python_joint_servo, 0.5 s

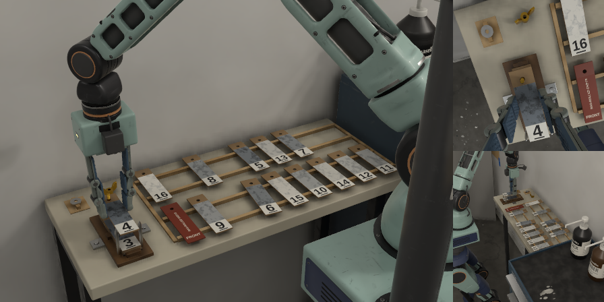R joints -35 41 2 92 -2 47 38, 465 319 74, 0 0 -100, -1 -100 0, 35. Torso joints 396. Base. Camera -452 579 738, 76 -41 -51, -48 -88 -1
arm.servo_j([-0.606, 0.718, 0.038, 1.608, -0.038, 0.820, 0.667])
arm.gripper.move(0.035)
torso.move(0.396)
base.move(0.000, 0.000, 0.000)

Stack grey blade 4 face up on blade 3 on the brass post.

arm.servo_j([-0.608, 0.777, 0.036, 1.614, -0.040, 0.756, 0.669])
arm.gripper.move(0.026)
